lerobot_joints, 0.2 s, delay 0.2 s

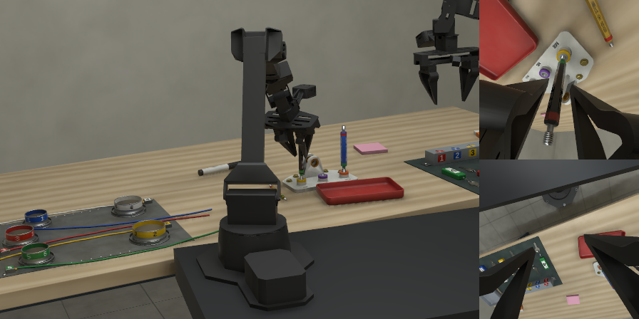R joints 62 29 49 1 104 60, 286 -41 255, -3 -1 -100, -3 100 -1, 66. L joints 22 26 89 20 45 -43, 532 223 95, 24 -36 -90, 81 59 -2, 29. Camera -1266 807 638, 93 -22 -28, -25 -97 -4
{"right_j1.pos": 61.7, "right_j2.pos": 28.9, "right_j3.pos": 48.7, "right_j4.pos": 1.3, "right_j5.pos": 103.8, "right_j6.pos": 60.2, "right_grip.pos": 100, "left_j1.pos": 22.3, "left_j2.pos": 25.9, "left_j3.pos": 88.9, "left_j4.pos": 20.1, "left_j5.pos": 45.3, "left_j6.pos": -42.8, "left_grip.pos": 44}

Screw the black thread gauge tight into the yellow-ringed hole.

{"right_j1.pos": 61.8, "right_j2.pos": 28.9, "right_j3.pos": 48.7, "right_j4.pos": 1.3, "right_j5.pos": 103.8, "right_j6.pos": 60.2, "right_grip.pos": 100, "left_j1.pos": 28.6, "left_j2.pos": 23.6, "left_j3.pos": 93.1, "left_j4.pos": -3.2, "left_j5.pos": 37.5, "left_j6.pos": 11.4, "left_grip.pos": 44}
